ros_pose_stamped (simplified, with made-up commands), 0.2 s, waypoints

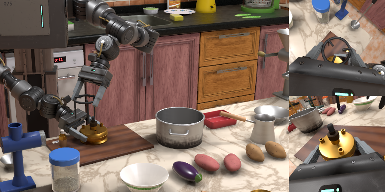R 606 288 39, 54 78 -33, 82 -57 0, 105. L 671 265 191, 50 -40 -77, -62 -78 0, 85. Camera 2256 312 759, -94 10 -33, 10 100 1
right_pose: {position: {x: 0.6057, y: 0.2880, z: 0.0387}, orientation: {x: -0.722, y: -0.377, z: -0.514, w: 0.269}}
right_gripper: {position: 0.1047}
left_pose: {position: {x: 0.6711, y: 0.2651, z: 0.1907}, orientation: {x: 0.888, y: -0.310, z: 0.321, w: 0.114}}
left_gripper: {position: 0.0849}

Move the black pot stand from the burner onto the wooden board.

right_pose: {position: {x: 0.6060, y: 0.2881, z: 0.0385}, orientation: {x: -0.722, y: -0.377, z: -0.514, w: 0.269}}
right_gripper: {position: 0.0951}
left_pose: {position: {x: 0.7216, y: 0.2463, z: 0.1774}, orientation: {x: 0.888, y: -0.309, z: 0.323, w: 0.112}}
left_gripper: {position: 0.0752}
